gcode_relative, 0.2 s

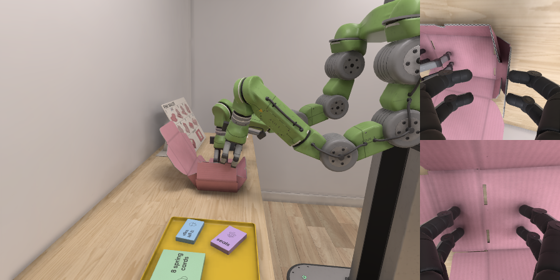R 565 -109 17, 2 1 -100, 3 100 1, 84, tips 19 -50 146, 18 50 146, -18 50 146, -18 -50 147. L 525 112 133, 22 -26 -94, 6 97 -25, 46, tips 19 31 131, 18 -31 131, -18 -31 131, -18 31 131. Base. Camera 499 916 418, 11 -96 -26, -99 -12 1

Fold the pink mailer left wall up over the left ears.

T1 G91 G1 X0.0 Y-0.3 Z0.2 A0.0 B0.0 C0.0 S91.4
T2 G91 G1 X-23.9 Y-33.4 Z-7.1 A5.6 B-0.6 C1.3 S45.5
